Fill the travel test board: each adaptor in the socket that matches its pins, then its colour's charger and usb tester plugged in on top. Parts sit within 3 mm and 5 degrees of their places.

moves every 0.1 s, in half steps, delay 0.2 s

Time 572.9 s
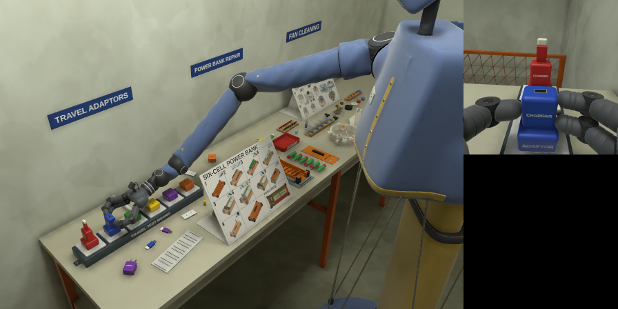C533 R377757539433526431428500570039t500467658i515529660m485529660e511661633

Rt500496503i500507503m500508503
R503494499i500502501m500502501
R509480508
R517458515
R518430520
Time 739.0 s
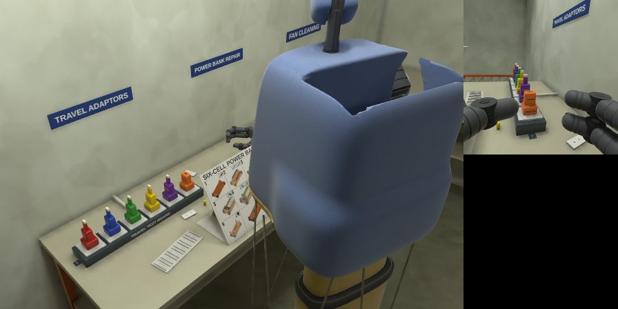C533 R499733647411501455455498589052t500462661i515537663m485537663e670682636

hold
hold
hold
hold
R518498508501500498500t500507497i500494497m500494497
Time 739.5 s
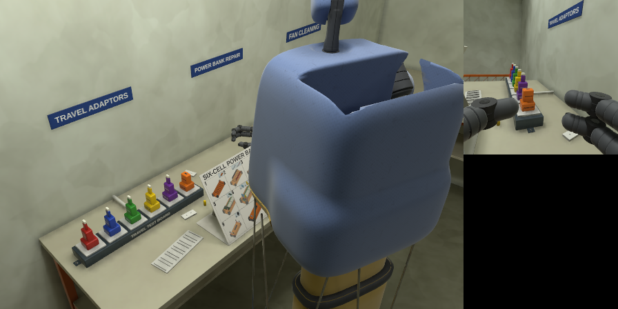C533 R501733648410501457457498590052t500462661i515537663m485537663e672682635

R537500524504500498500t500510497
R559502542507500492500
R575502551511500490500i500497499m500497499
R591502563513498486500t500497500i500495500m500495500e541434510
R599504568515498483500t500501500i500499500m500499500e540424512
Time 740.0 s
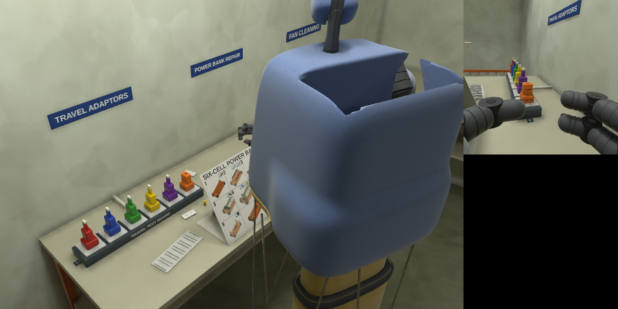C533 R515734658410508457457495590037t500472658i515531660m485531660e678675635

R601502573518498481500t500505499i500498499m500498499e534422513
R602502571519498479500t500501499i500498499m500498499e530424513
R603502570520496477500t500504498i500494498m500494498e522426513
R603502570521496475500t500498501i500498501m500498501e517426515
R600502570522494474500t500502500i500498500m500498500e509426517
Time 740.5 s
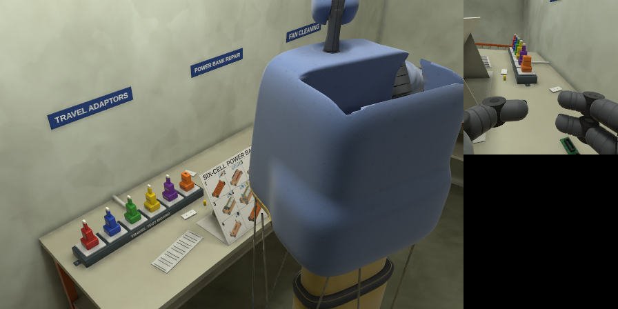C533 R542736677414530459454488588030t500474657i515526659m485526659e688656637

R602502571522494474500t500498501i500501501m500501501e503432518
R600500570523494472500e499436518
R600500570524492470500t500498501e490438522
R598500569524492470500e485442521
R600502570524492470500e482446522
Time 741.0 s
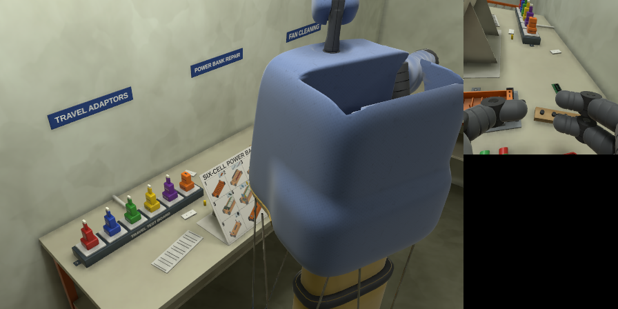C533 R569739697426557465447482583031t500472658i515526660m485526660e691638640

R600502570524490468500e473450526
R600502570524490468500e471454525
R598500569523490469500e469460528
R598504569521490468500e462464529
R598504569522490466500e461466531
